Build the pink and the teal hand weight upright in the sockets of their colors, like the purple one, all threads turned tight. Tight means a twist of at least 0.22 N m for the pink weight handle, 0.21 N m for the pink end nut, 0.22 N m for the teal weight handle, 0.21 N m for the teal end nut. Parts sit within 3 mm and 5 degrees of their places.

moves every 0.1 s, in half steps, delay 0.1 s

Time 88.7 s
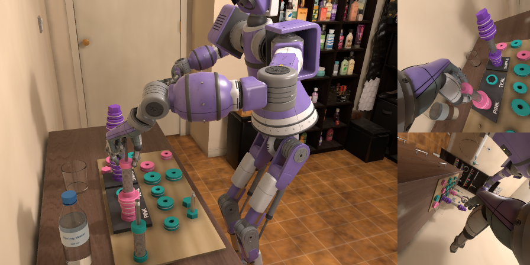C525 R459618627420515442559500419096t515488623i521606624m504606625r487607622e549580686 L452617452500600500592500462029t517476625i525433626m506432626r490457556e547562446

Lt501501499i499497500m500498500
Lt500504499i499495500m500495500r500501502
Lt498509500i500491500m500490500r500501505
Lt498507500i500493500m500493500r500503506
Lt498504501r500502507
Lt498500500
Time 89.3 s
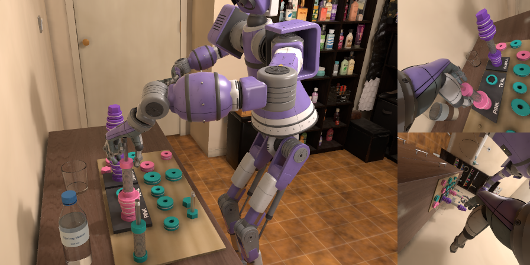C525 R459618627420515442559500419096t515488623i521606624m504606625r487607622e549580686 L452617452500600500592500461048t517485624i524422626m506422626r490459560e547562446

Lr500500503
Lr500500502
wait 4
L501502498
hold
hold
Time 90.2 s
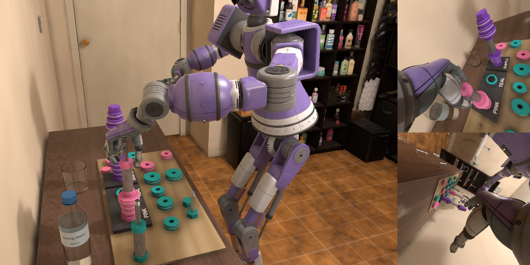C525 R459618627420515442559500419096t515488623i521606624m504606625r487607622e549580686 L452617452500600500592500461049t515485624i524421626m506422626r490460566e547562446

hold
L500476500t500505500i500495500m500494500
L503450502500498500500t500511500i500489500m500489500
L513428516500496500500t500511500i500489500m500489500
L527424535500494500500e528464490
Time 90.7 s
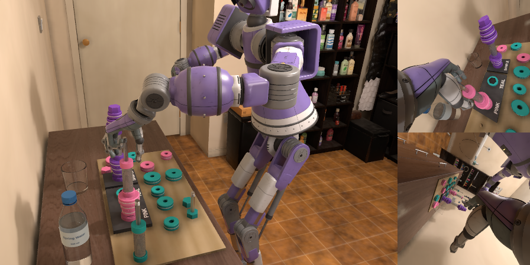C525 R459618627420515442559500419096t515488623i521606624m504606625r487607622e549580686 L453610452500600500593500462063t515492624i524414626m506414626r490460566e548560446

L541442558500492500500
L549474578501492498500
L548502590501492498500
L543522594500490500500
L537540597501490498500
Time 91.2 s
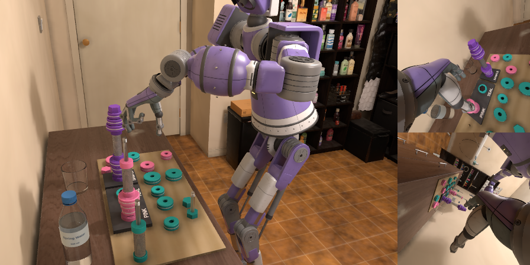C525 R459618627420515442559500419096t515488623i521606624m504606625r487607622e549580686 L464601471500600499595500469072t515497624i524409626m506410626r490460566e558555444

L524546593501490498500
L513554593501490498500
L503560593502490501500e452518511
L492564588502490501500e438522517
L481564583500490500500
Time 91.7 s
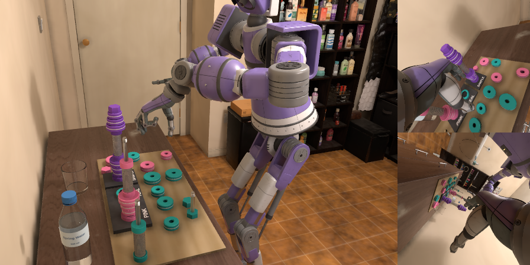C525 R459618627420515442559500419096t515488623i521606624m504606625r487607622e549580686 L468615497500600500598500479073t515497624i524409626m506410626r490460566e553558445

L468566580500490500500
L459566576500490500500
L449566569500490500500
L441564567502490501500e421544558
L432560558502490501500
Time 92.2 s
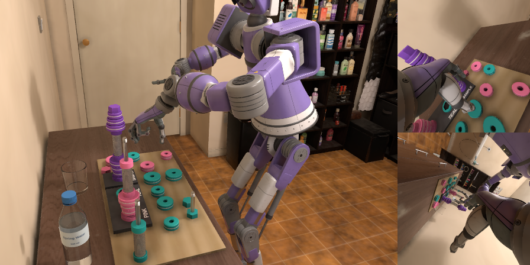C525 R459618627420515442559500419096t515488623i521606624m504606625r487607622e549580686 L457634517501600500599499488073t515497624i524409626m506410626r490460566e531570455

L426556549500490500500
L418556547499490502500
L412552542499490502500
L409548536499492502500
L412544528499492502500e450518582
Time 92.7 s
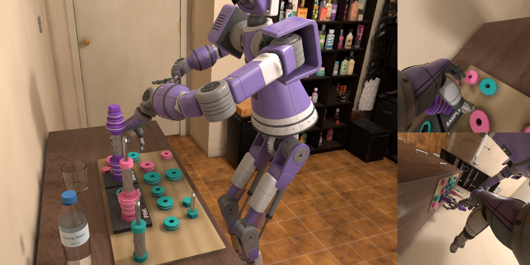C525 R459618627420515442559500419096t515488623i521606624m504606625r487607622e549580686 L436649531501600500600499497073t515497624i524409626m506410626r490460566e513581474

L430534516501494503500
L450522507501496503500
L476512501
hold
L498500496
